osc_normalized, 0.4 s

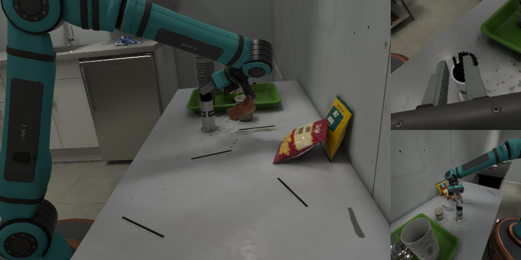R 418 502 149, -83 27 -48, 31 95 0, 20. Camera 857 -414 431, -44 81 -38, 89 44 -11

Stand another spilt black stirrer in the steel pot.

[0.009, -0.067, 0.045, 0.029, -0.193, 0.111, 0.48]
